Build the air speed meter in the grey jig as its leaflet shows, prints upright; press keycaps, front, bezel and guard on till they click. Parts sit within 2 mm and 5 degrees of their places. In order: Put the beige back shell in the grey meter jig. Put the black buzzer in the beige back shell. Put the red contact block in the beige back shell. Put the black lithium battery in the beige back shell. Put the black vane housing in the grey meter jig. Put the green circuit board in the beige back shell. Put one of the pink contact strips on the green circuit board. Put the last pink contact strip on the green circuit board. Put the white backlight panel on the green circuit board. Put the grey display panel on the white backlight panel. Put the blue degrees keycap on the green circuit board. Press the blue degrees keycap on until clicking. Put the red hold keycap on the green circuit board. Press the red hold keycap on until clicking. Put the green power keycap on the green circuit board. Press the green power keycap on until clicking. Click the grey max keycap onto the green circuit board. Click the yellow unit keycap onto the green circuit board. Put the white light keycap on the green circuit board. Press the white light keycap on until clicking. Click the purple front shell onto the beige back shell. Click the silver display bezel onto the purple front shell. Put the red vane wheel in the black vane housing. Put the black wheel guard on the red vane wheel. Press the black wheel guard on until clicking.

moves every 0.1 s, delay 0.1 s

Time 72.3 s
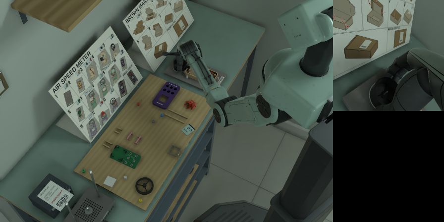C554 R515869587488599504512498599059t519515649i530593650m508594650r487552567e557814476

hold
Rt500499500i500501500m500501500
Ri500502500m500501500
Rt500496500i500505500m500505500r500500501
Rt501495500i500508500m500507500r500498505
Rt501496500i500506500m500506500r500497508
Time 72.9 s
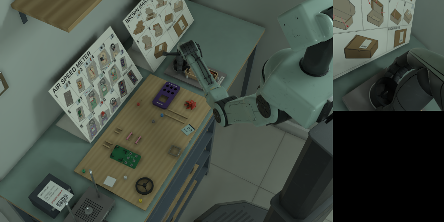C554 R515869587488599504512498599065t518513649i531596650m508596650r487552568e557814476

Rt501499500r500497508
Rr500499506
Rr500500504
R500497500
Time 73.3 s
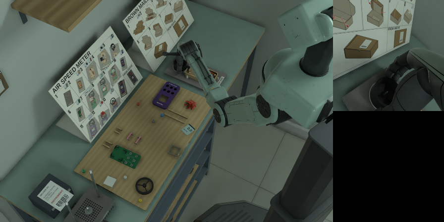C554 R515869587488599504512498599074t520509648i531602650m508602650r487548578e557814476

R500493500
R500488500r500500501
R500483500
R500484500
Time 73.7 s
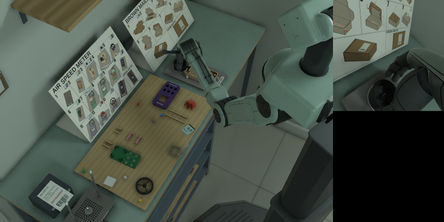C554 R515866587488599504512498599074t520509649i531602650m508602650r487548579e557814476

hold
hold
hold
hold
Rt500499500i500502500
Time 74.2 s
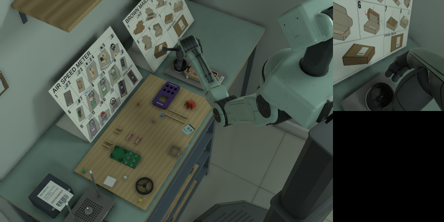C554 R515862587488599504512498599074t520509649i531602650m508602650r487548580e557814476

Rt500495501i498507501m499487497
Rt500487501i494514501m498461476
Rt500482499i492515500m499455454
Rt500484498i492514498m502470450
Rm502490468
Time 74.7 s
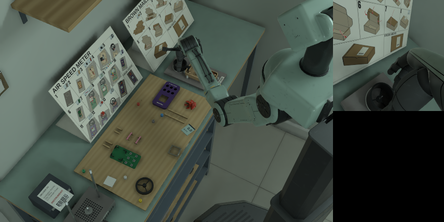C554 R515862588488599504512498599074t519500650i526615651m506571634r487548580e557814476

Rm501499488
Rm500499495
hold
R498498495500499500500t500503501i499496501
